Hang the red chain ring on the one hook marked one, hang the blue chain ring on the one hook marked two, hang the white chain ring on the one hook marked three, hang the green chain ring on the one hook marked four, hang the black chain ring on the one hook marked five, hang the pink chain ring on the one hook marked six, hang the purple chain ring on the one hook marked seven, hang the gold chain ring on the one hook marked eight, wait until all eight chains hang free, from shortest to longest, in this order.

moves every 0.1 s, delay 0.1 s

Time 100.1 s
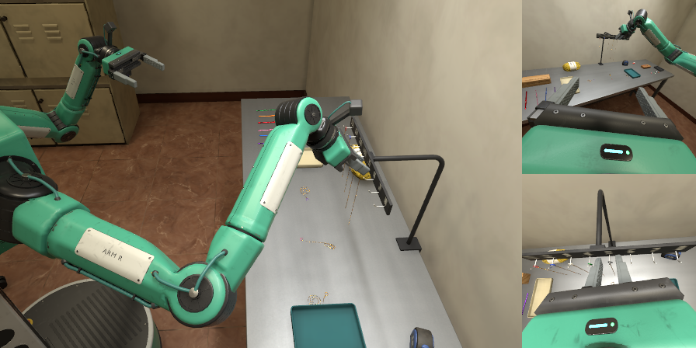C542 R558636408572568511515500401025e475641331 L417627502586517453452501412110e315693531

hold
hold
hold
R496497499500501500500
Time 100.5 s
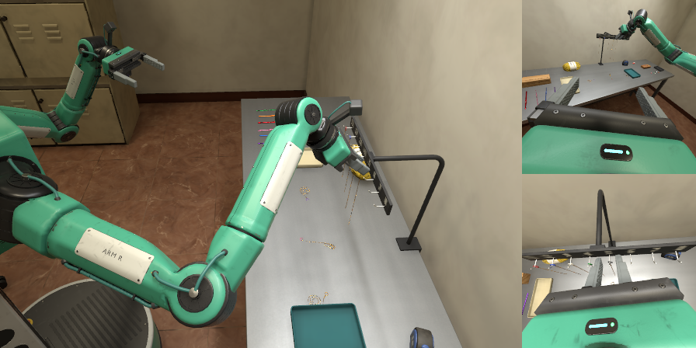C542 R558636408572568511515500401025e475641331 L417627502586517453452501412110e315693531

R493497499500501501500
R489500500500503503500
R485506502499505505500
R480518504499507508500
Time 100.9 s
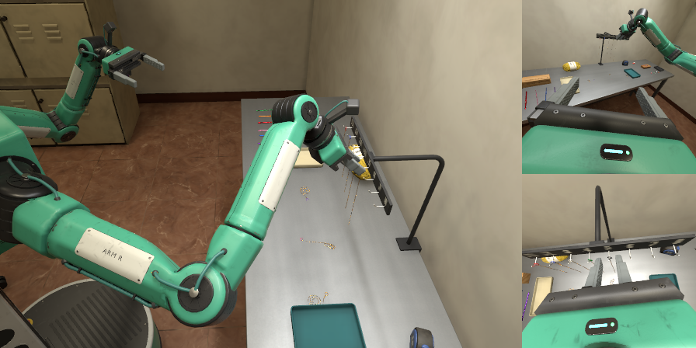C542 R555636408571570509512500401025e476641332 L417627502586517453452501412110e315693531

R478528505500510511500
R478536506500512512500
R478542507500512513500
R480544507501512514500
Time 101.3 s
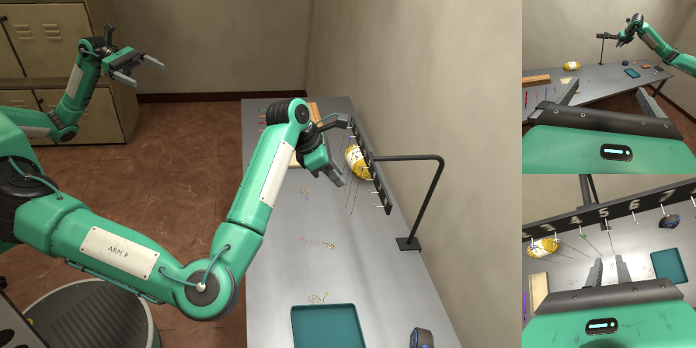C542 R546650411559581498497501400025e477644335 L417627502586517453452501412110e315693531

R482544507501512514500
R485545508502512513500
R486546508503512513500
R486546508503513513500
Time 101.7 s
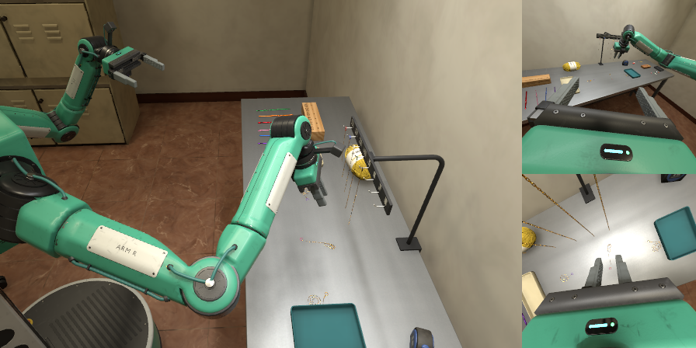C542 R539671414540591491478501402025e478650340 L417627502586517453452501412110e316693531

R487545508504512512500
R487545507505512512500
R487544507505512512500
R488540506506512512500
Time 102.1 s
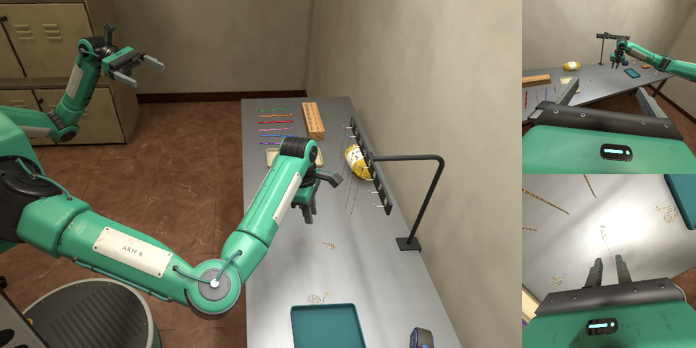C542 R534691417520598492460501409025e477658344 L417627502586517453452501412110e316693531

R488536506506512511500
R490530504505510509500
R491523503505508507500
R493515502504505505500
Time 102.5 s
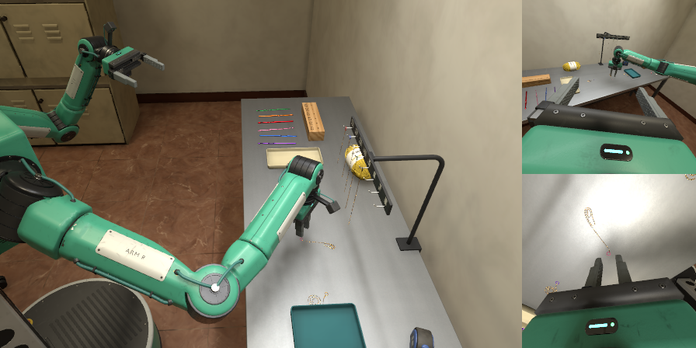C542 R530707420503600498445500416025e475664345 L418627502586517453452501412110e315693531

R495509501502503503500
hold
hold
R499498500
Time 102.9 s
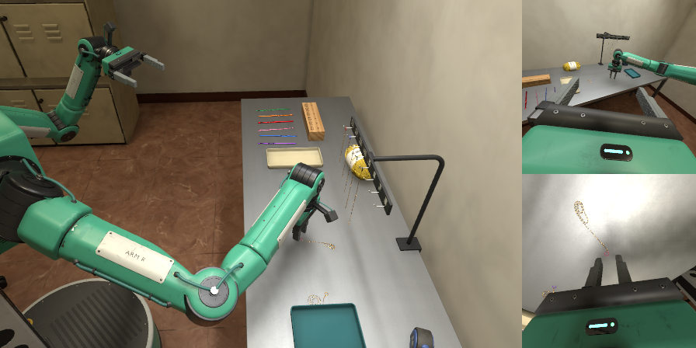C542 R529711420499600501442500419025e475667345 L417627502586517453452501412110e315693531

hold
hold
hold
R499499500500500500492
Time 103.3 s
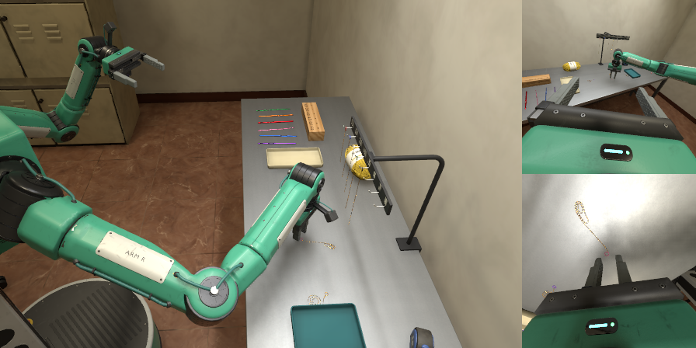C542 R529711420499600501442500419025e475667345 L418627502586517453452501412110e315693531

R500501500
R500505500
R500508500
R501509501
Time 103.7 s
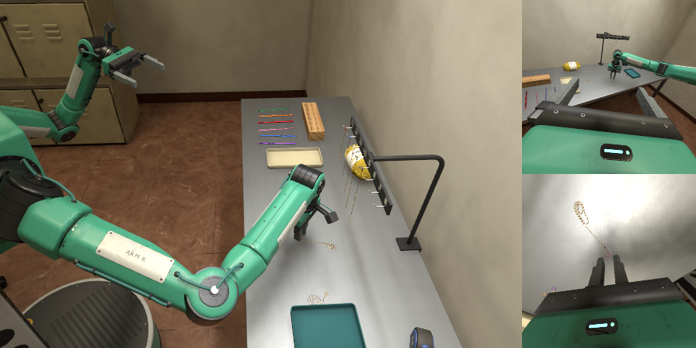C542 R529713421499600501442500419017e475667345 L417627502586517453452501412110e315693531

R500507501
R499505500
hold
hold
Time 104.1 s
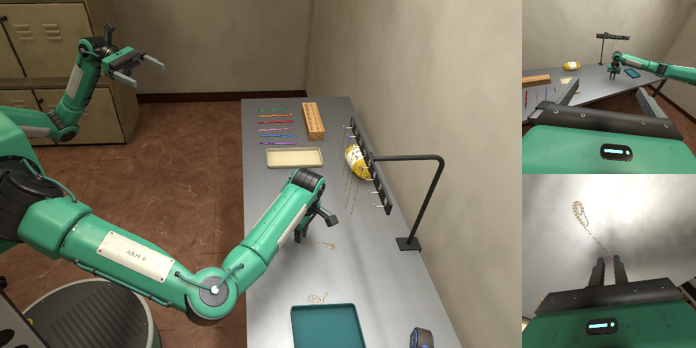C542 R530715421499600501442500419017e474668346 L417627502586517453452501412110e316693531

hold
hold
hold
hold
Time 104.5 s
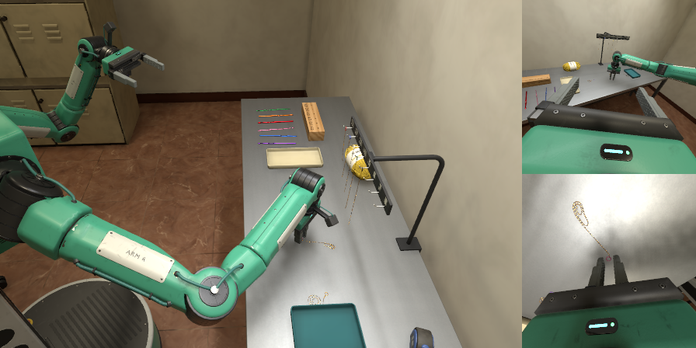C542 R530715421499600501442500419017e474668346 L417627502586517453452501412110e316693531

hold
R498502500500500500497
hold
R499502500500500500497
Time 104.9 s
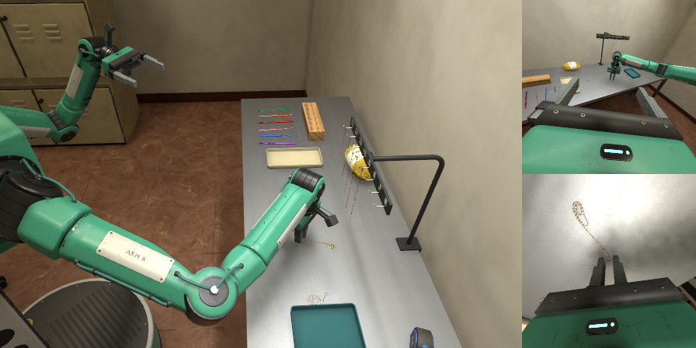C542 R530715421499600501442500419014e474668346 L417627502586517453452501412110e316693531

hold
R499502500501500500497
hold
R499502500500500499497
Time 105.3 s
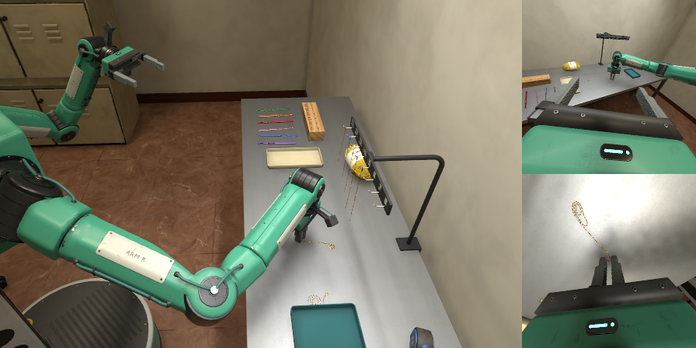C542 R530715421499600501441500419009e474668346 L417627502586517453452501412110e316693531

hold
hold
hold
R499500501
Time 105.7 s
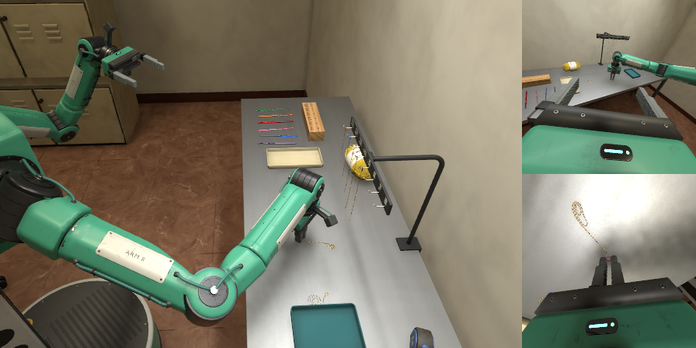C542 R530715421500600500441500419009e474668346 L417627502586517453452501412110e316693531

R500497500500499500500
R500490500499497498500
R500481498498496497500
R501471497498495495500
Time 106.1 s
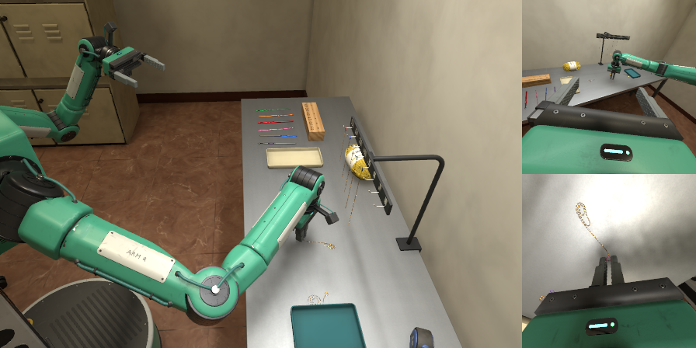C542 R530713421501600499444500417009e475667346 L418627502586517453452501412110e316693531

R503465495497494493500
R504459494495492492500
R504454494494490491500
R505451493495489489500
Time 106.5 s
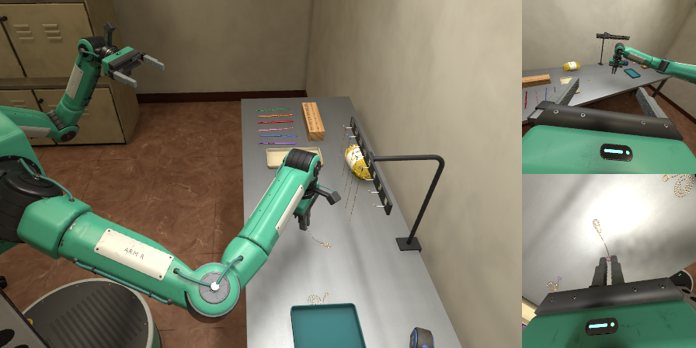C542 R532697418512599494453500412009e476662344 L417627502586517453452501412110e315693531

R505450492495489489500
R506451490495489489500
R507452489496489488500
R508453487496489488500
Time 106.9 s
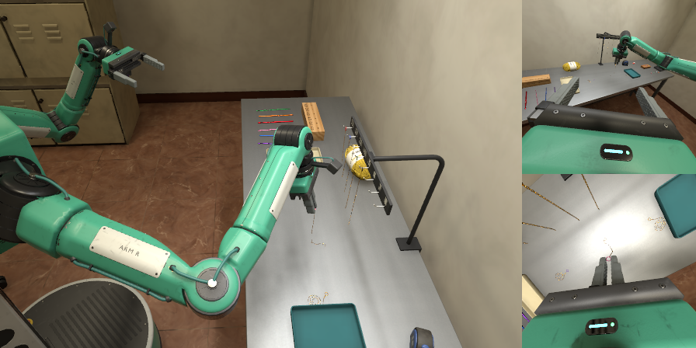C542 R535676414531595491469500405009e477654342 L417627502586517453452501412110e315693531

R508455486497490488500
R509456484498489488500
R510457482498489488500
R511457481498489487500
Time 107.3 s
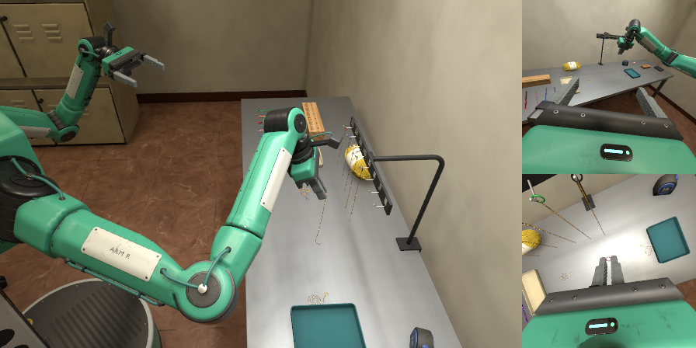C542 R539657408548587493485501401009e476646335 L418627502586517453452501412110e316693531

R511459482499489487500
R513463484499490488500
R514469487500490489500
R514476490500491490500
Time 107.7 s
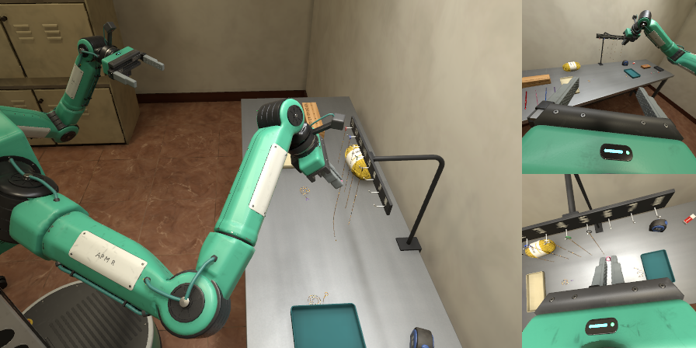C542 R545640400564577501502500400009e473640327 L417627502586517453452501412110e315693531

R513482493500493492500
R512488496501495494500
R510493498501496496500
R506497499500498497500
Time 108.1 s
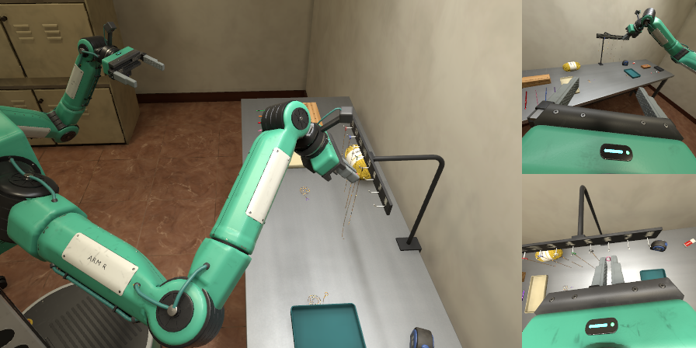C542 R551634398572569508512500401009e471638322 L418627502586517453452501412110e315693531

R503498500
R501499500
hold
hold
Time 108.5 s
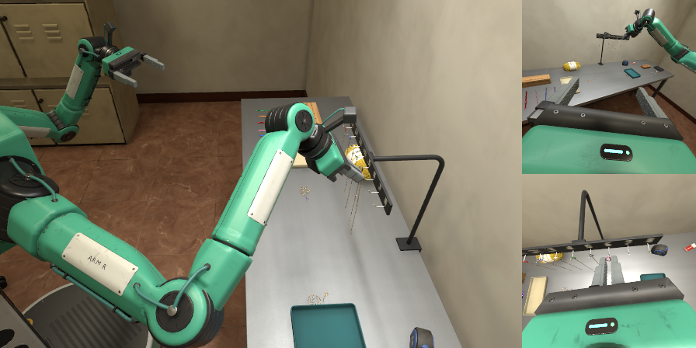C542 R553634397573568509513500401009e471638321 L418627502586517453452501412110e315693531

hold
hold
hold
hold
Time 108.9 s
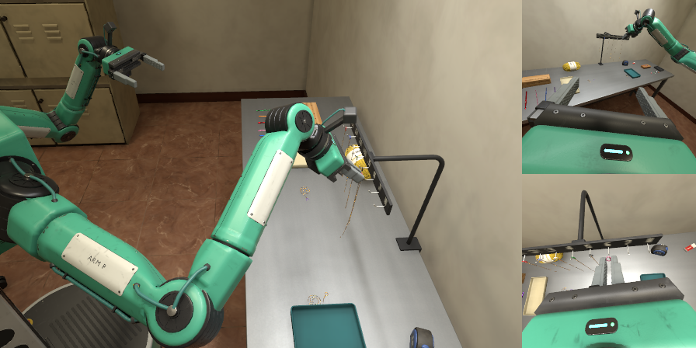C542 R553634397573568509513500401009e470638321 L417627502586517453452501412110e315693531

hold
hold
hold
hold
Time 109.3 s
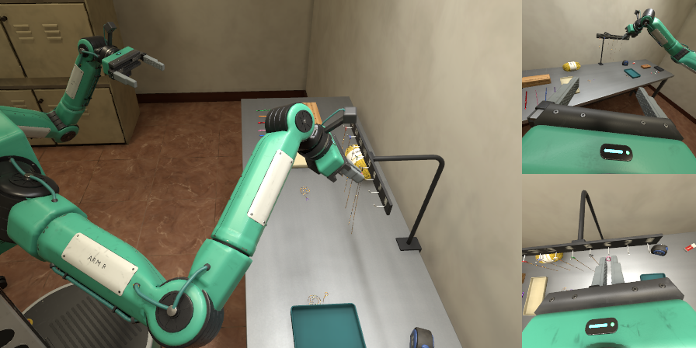C542 R553634397573568509513500401009e470638321 L418627502586517453452501412110e315693531

hold
hold
hold
hold
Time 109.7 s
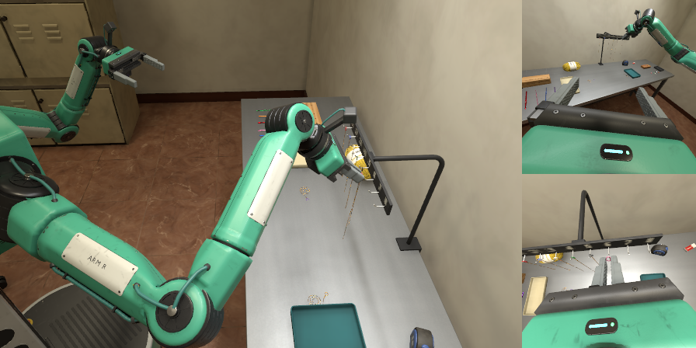C542 R553634397573568509513500401009e470638321 L418627502586517453452501412110e315693531

hold
hold
hold
R500499500
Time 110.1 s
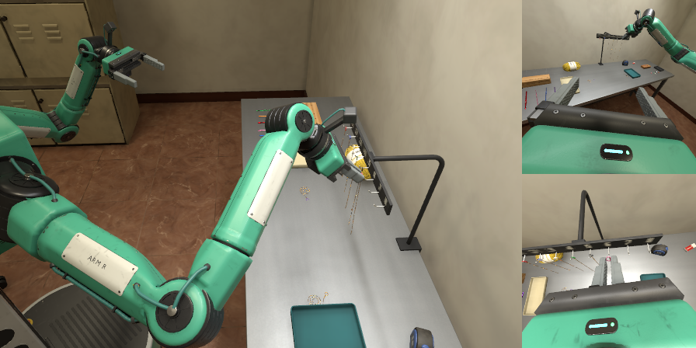C542 R553634397573568509513500401009e470638321 L418627502586517453452501412110e315693531

R501500499
R502501500
R503501500
R502502501
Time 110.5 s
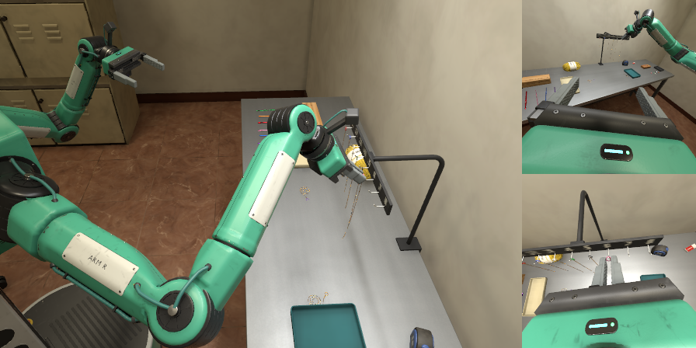C542 R555634397573568509513500401009e471638322 L417627502586517453452501412110e315693531

R501503501
R501503501
R501503500
R501502500
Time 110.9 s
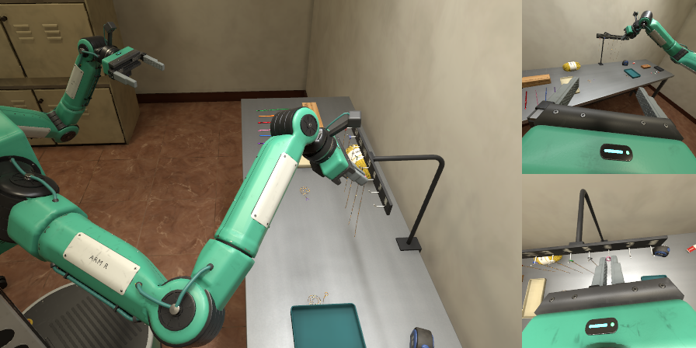C542 R556636398573568509513500401009e471638322 L417627502586517453452501412110e315693531

hold
R499499500
hold
hold
